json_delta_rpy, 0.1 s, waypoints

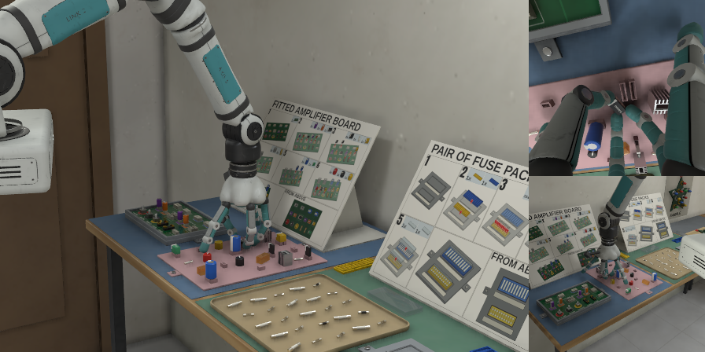R 557 267 15, 0 0 -100, 69 -72 0, 23, tips 0 -19 146, 104 -34 137, 12 16 146, -12 16 146, -100 -33 139. Base. Camera 214 -1444 650, 21 94 -27, 98 -22 0

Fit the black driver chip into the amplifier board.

{"arm": {"position": {"x": -0.2, "y": 0.1, "z": 4.2}, "rotation": {"roll": -0.1, "pitch": 0.0, "yaw": 0.0}, "grip": 0.06, "thumb": {"thumb_x": 0.0, "thumb_y": 3.6, "thumb_z": -2.1}, "index": {"index_x": 0.8, "index_y": -0.5, "index_z": -0.5}, "middle": {"middle_x": -3.1, "middle_y": -3.7, "middle_z": -1.9}, "ring": {"ring_x": 2.7, "ring_y": -3.7, "ring_z": -1.8}, "little": {"little_x": 2.7, "little_y": 0.9, "little_z": 1.9}}, "base": {"forward": -0.4, "left": 0.4, "turn_left": 0.0}}
